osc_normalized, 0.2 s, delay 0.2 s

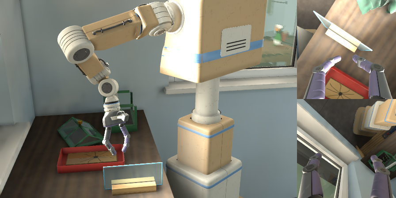R 278 -373 1222, 0 0 -100, -11 99 0, 126, tips 0 -74 146, 0 74 147. L 65 430 885, -30 7 -95, -1 100 8, 29, tips 0 23 145, 0 -22 147. Base. Camera -846 1102 1490, 70 -63 -34, -67 -74 -1

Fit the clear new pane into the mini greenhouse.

[0.000, 0.002, 0.001, 0.000, 0.000, 0.000, -1.00, 0.000, 0.000, 0.000, 0.000, 0.000, 0.000, -0.113, -0.005, 0.027, -0.024, -0.006, 0.358, 0.54, 0.000, 0.000, 0.000, 0.000, 0.000, 0.000, 0.000, 0.000, 0.000]
